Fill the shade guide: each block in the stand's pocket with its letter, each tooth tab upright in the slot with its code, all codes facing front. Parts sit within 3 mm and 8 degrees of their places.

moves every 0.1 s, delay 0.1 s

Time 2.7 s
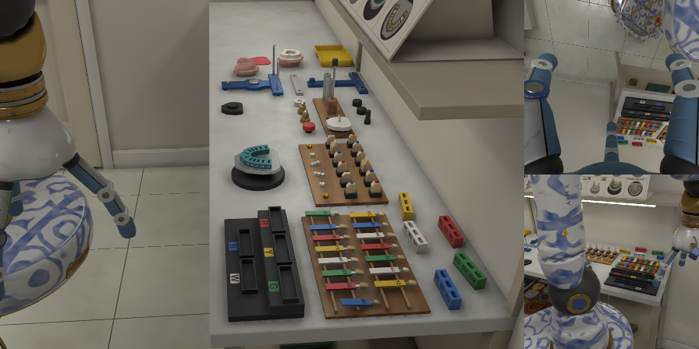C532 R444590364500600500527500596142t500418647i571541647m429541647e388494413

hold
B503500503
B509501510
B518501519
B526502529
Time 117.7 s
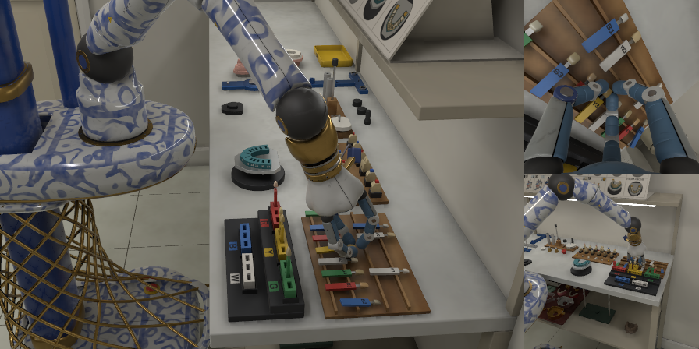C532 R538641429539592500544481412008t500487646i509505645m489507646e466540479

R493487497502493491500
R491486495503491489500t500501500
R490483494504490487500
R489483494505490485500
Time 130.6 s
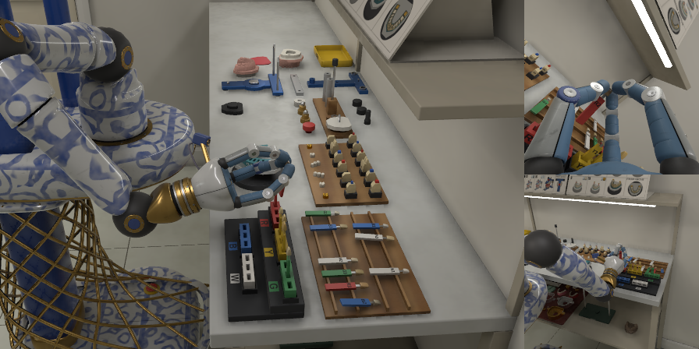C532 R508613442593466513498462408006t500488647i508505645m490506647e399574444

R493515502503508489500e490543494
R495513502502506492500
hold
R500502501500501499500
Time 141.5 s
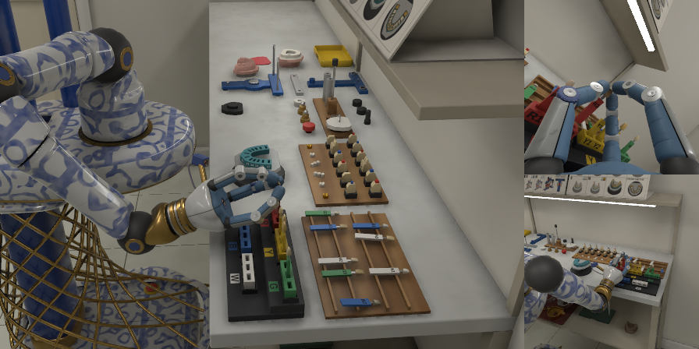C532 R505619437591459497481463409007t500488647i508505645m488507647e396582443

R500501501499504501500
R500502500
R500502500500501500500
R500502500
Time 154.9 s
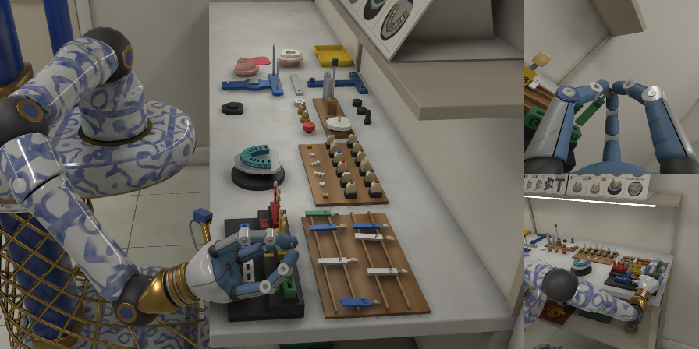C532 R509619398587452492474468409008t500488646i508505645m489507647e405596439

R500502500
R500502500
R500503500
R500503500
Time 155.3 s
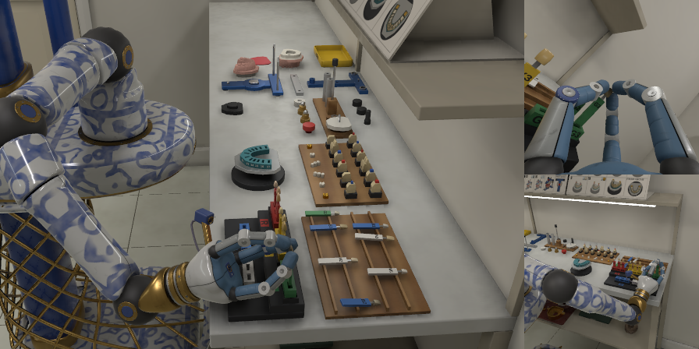C532 R508620397587452490472469409008t500488646i508505645m489507647e405597439

R500502500
R500501500
hold
hold
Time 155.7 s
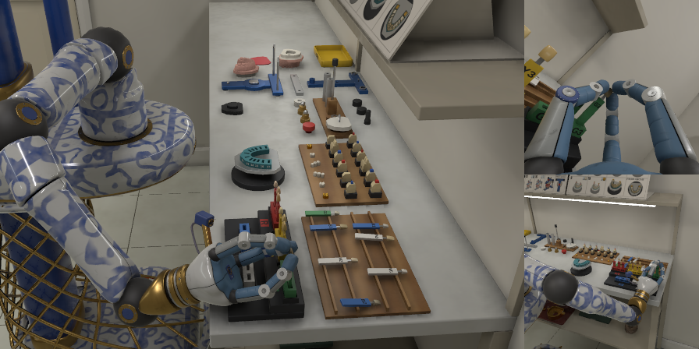C532 R508621397587452490472469409008t500488646i508505645m489507647e405597439

R501504500500501503500m501498499
R502507500500501505500t500501500m500499500
R502506500499500505500t500499500m499500500
R502504500499500504500t500498500i501501500m499501500
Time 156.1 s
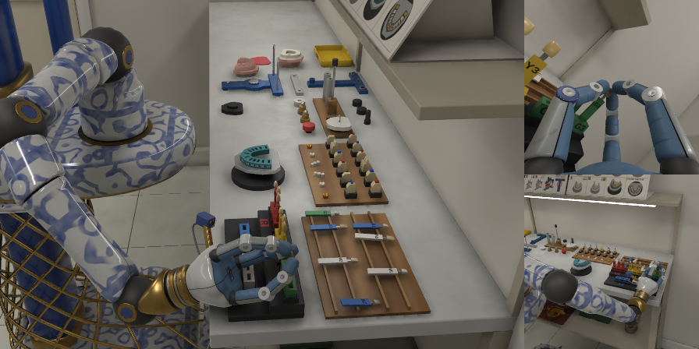C532 R509623397589456490473467409008t500488646i508505645m488508647e405596439

R502502500500500503500t500497500i502501500m499501500
Rt500497500i503502500m498501500
R500500500
hold
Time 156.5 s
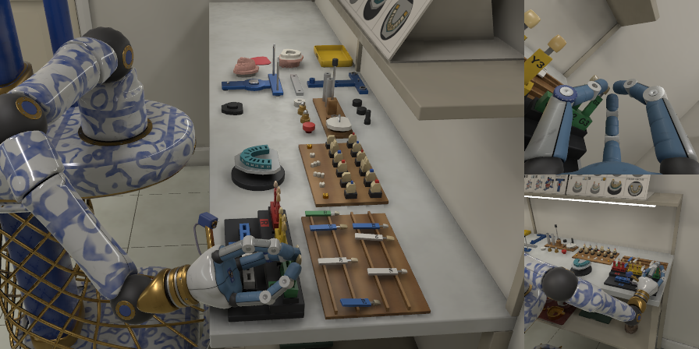C532 R510624397591459490474466409013t500484646i510506645m486509647e405595439

Rt500499500
hold
Ri501501501
R499499499
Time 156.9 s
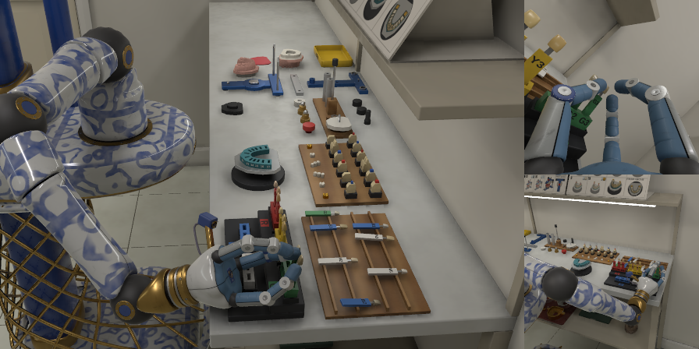C532 R510624397590459490474466409015t500483646i512507645m485509647e405595439

hold
Ri501501500
Ri502501501
Ri502501501
R498500501
R494499501m500499499
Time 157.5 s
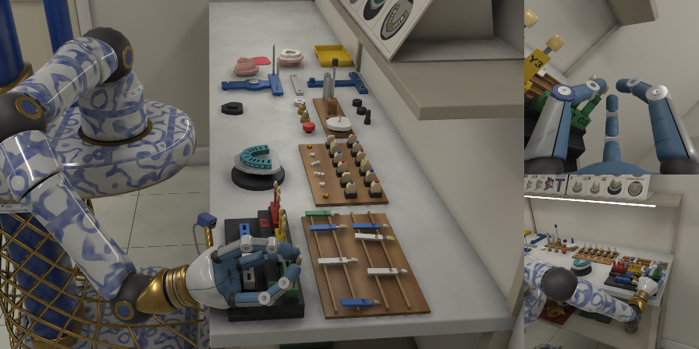C532 R509624397590459490474466409017t500483646i514508646m485509647e405595440

R491493504500499502500i501500500
R490483508500497507500
R494476517499495515500t500502499i498499499m502498499
R502474527498493522500t500505498i493496497m507496497
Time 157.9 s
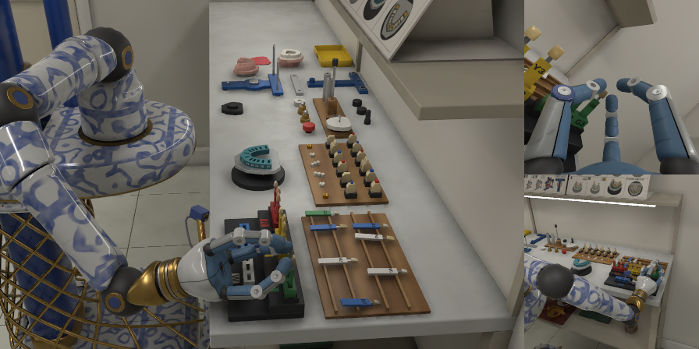C532 R506620400593465492479464409017t500483646i514508646m486508646e400582442

R513478537498492528500t500501500i499500500m501500500
R524485544497492532500t500503499i497498498m503498498
R530493546496493534500t500498502i503502502m497502502
R530499544496494535500t500498501
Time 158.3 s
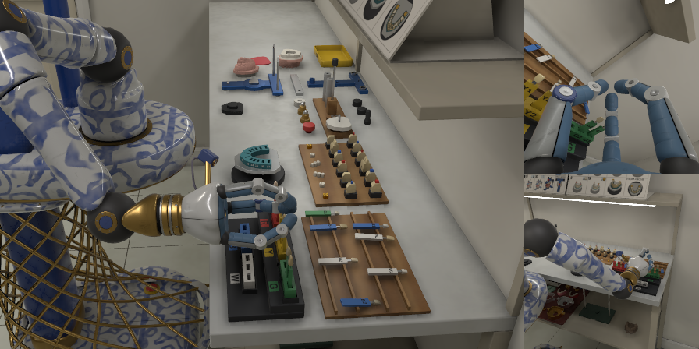C532 R513613416600506503505458409009t500487645i511506645m489506645e408549453

R528505541496495536500t500498501
R527512539496497536500
R526521538496500536500
R525530540496502535500
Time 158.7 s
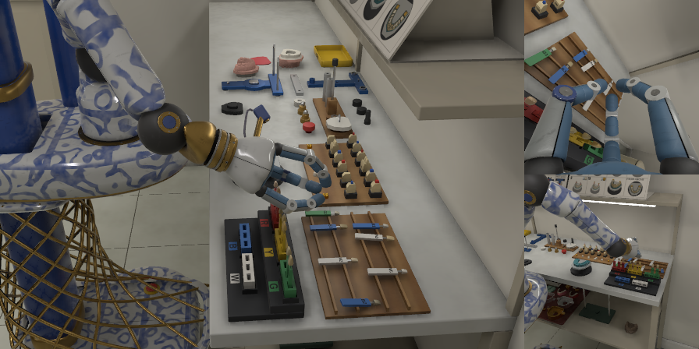C532 R525619434583555507531463412015t500485647i513508647m487508647e429529471

R524534540496503533500
R522534537497503530500
R519529531498503525500
R514523523498503520500
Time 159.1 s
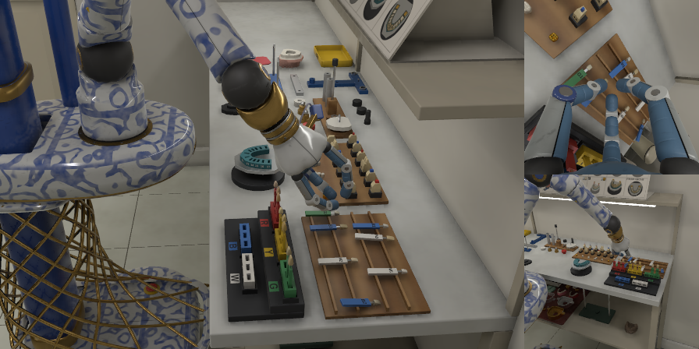C532 R534633450552585502542476412015t500485647i513508647m487508647e454527487

R508516515498503513500
R503508507
hold
R499501500500500501500
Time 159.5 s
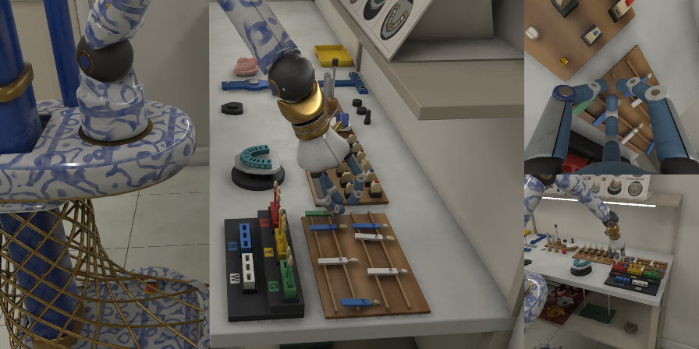C532 R536639455539592498542481411015t500485647i513508647m487508647e462529492

R499501500
hold
hold
R499505500501500503500
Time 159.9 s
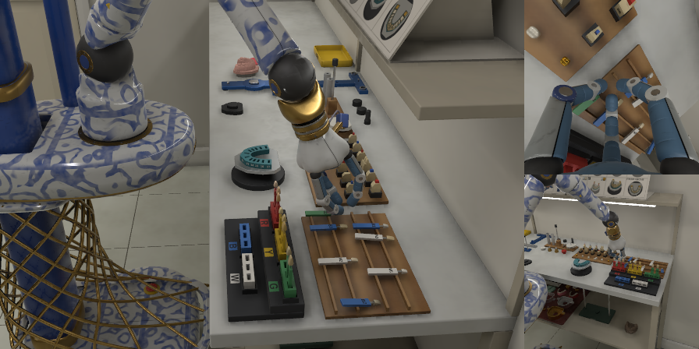C532 R536639455538592498542481411015t500485647i513508647m487508647e462529493

R498510499501500505500
R499511499500500504500
R499510500500500503500
R499506500
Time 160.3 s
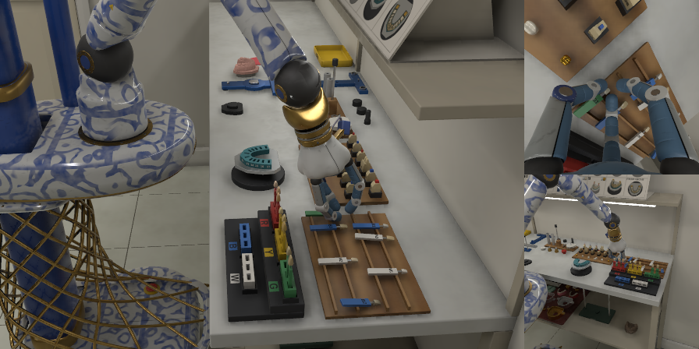C532 R535643455533594499543484411015t500485647i513508647m487508647e466531492

R500502500
hold
Rt500505500i496497500m502497501
hold
Rt500505500i495497500m503497501
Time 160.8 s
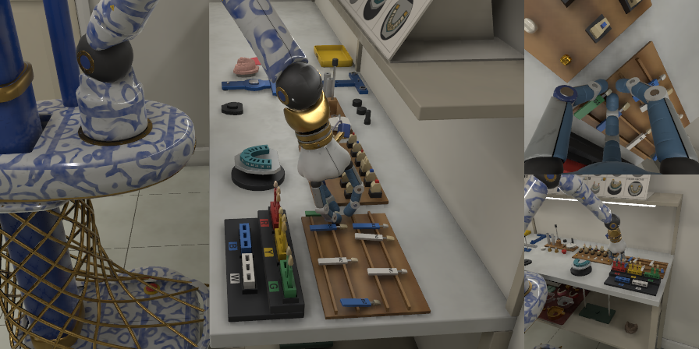C532 R535644454532595499544484411009t500487647i511506647m490507646e466532492

Rt500502499i497498498m501498499
Rt500502498i498499498m501498498
hold
Rt500504498i498499499m502497499
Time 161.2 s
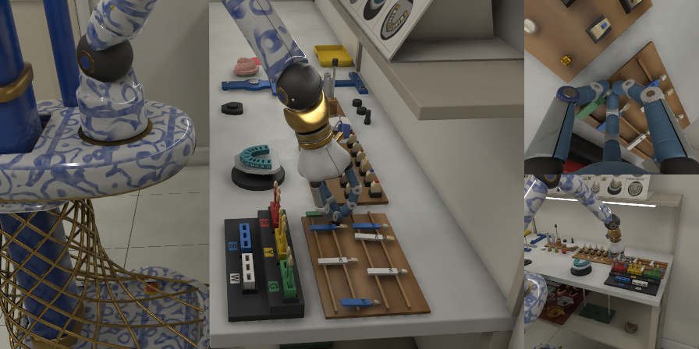C532 R535644455532595499544485411005t500488646i508504645m491507646e466532492

Rt500504499
hold
R500497499500499499500
R499491497500498498500
